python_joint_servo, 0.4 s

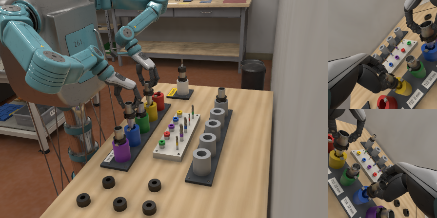R joints 76 39 -110 139 22 -82 95, 323 -95 183, 0 0 -100, 96 27 0, 22, tips 15 29 124, 24 65 125, 6 66 125. L joints 86 35 -120 139 24 -82 108, 323 104 184, 0 0 -100, -98 19 0, 22, tips 15 -27 124, 25 -63 125, 7 -65 125. Torso joints 475. Base. Camera 805 -1007 702, -31 83 -47, 95 32 -6
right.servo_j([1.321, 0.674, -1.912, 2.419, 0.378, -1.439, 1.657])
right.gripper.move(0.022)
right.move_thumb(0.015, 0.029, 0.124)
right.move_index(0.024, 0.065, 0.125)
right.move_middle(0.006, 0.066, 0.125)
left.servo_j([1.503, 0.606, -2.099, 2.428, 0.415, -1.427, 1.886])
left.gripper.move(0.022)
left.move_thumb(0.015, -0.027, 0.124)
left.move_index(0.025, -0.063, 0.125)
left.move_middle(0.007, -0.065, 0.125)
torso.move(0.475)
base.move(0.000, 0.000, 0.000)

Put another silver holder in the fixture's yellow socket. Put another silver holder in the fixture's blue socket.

right.servo_j([1.233, 0.652, -1.987, 2.314, 0.239, -1.366, 1.688])
right.gripper.move(0.007)
right.move_thumb(0.017, 0.057, 0.113)
right.move_index(0.022, 0.050, 0.120)
right.move_middle(0.005, 0.052, 0.119)
left.servo_j([1.406, 0.576, -2.175, 2.326, 0.276, -1.377, 1.924])
left.gripper.move(0.007)
left.move_thumb(0.018, -0.056, 0.114)
left.move_index(0.022, -0.048, 0.120)
left.move_middle(0.006, -0.050, 0.119)
